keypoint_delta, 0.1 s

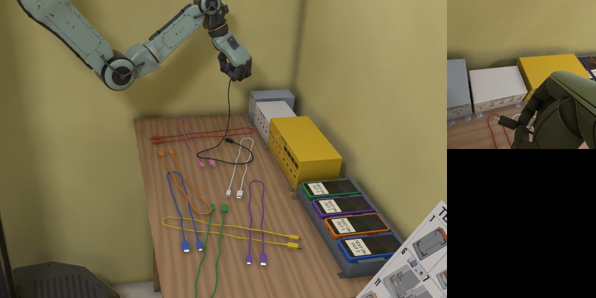R 61 625 1588, -10 95 30, 84 24 -48, 0, tips 22 46 129, 25 64 131, 8 52 86, -13 48 76. Base. Camera 830, 2 49 87, 100 -5 0

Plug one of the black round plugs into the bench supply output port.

R500520500t501503498i501496498m500500501r500500500
